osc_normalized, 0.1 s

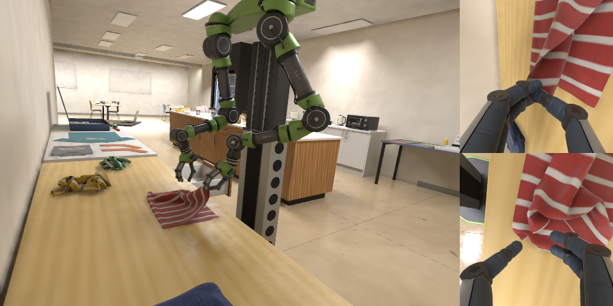R 261 -164 875, 16 22 -96, 95 24 21, 40, tips 0 -29 145, 12 28 147, -12 28 147. L 286 132 930, 78 -1 -62, -62 0 -78, 0, tips 0 0 143, 12 -1 145, -12 -5 148. Base. Camera 784 1033 1309, -54 -81 -21, -84 54 7

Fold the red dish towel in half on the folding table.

[0.007, 0.008, -0.019, -0.010, 0.027, -0.028, 0.37, 0.000, 0.000, 0.000, 0.000, 0.007, 0.000, 0.000, 0.000, 0.000, 0.000, 0.000, 0.000, 0.000, 0.000, 0.000, 1.00, 0.000, 0.000, 0.000, 0.000, 0.000, 0.000, 0.000, 0.000, 0.000, 0.000, 0.000, 0.000]
